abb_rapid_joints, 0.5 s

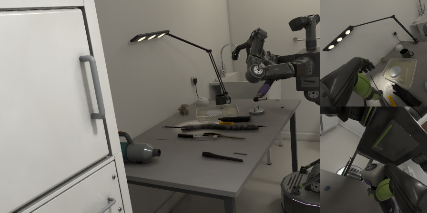R joints 83 21 -66 111 129 -102 -65, 262 -42 253, -1 -3 -100, -97 24 0, 14, tips 16 28 124, 21 60 125, 4 55 123, -12 63 121, -27 68 109. L joints 91 50 -37 124 75 -103 48, 421 187 433, 28 -8 -96, -92 25 -29, 70, tips 15 -4 124, 21 -89 125, 4 -90 125, -12 -90 122, -28 -92 108. Torso joints 367. Base. Camera -306 2299 713, 54 -81 -23, -84 -53 -14
T_ROB_R: MoveAbsJ [82.7,21.2,-65.5,111.3,128.6,-102.1,-65.0], vmax, fine, tool0;
T_ROB_R: g_MoveTo 14.4;
T_ROB_R: Set_thumb [16.3,28.0,123.9];
T_ROB_R: Set_index [20.9,60.2,124.9];
T_ROB_R: Set_middle [3.9,54.6,123.3];
T_ROB_R: Set_ring [-12.1,63.3,121.0];
T_ROB_R: Set_little [-27.4,67.6,108.9];
T_ROB_L: MoveAbsJ [91.3,49.5,-36.7,123.9,75.1,-103.2,48.2], vmax, fine, tool0;
T_ROB_L: g_MoveTo 69.9;
T_ROB_L: Set_thumb [14.8,-4.4,124.0];
T_ROB_L: Set_index [20.8,-89.1,125.3];
T_ROB_L: Set_middle [4.1,-89.5,125.3];
T_ROB_L: Set_ring [-12.5,-90.1,121.6];
T_ROB_L: Set_little [-27.9,-91.8,108.3];
Set_torso [366.7];
Set_base [0.0,0.0,0.0];

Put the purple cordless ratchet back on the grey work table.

T_ROB_R: MoveAbsJ [86.4,13.9,-73.9,109.8,127.3,-102.0,-78.5], vmax, fine, tool0;
T_ROB_R: g_MoveTo 0.0;
T_ROB_R: Set_thumb [8.5,42.4,119.8];
T_ROB_R: Set_index [21.0,56.5,124.1];
T_ROB_R: Set_middle [4.0,52.9,122.5];
T_ROB_R: Set_ring [-12.0,61.2,120.3];
T_ROB_R: Set_little [-26.6,63.0,108.2];
T_ROB_L: MoveAbsJ [91.2,49.6,-36.7,124.1,75.1,-103.2,48.3], vmax, fine, tool0;
Set_base [0.0,-0.2,0.0];
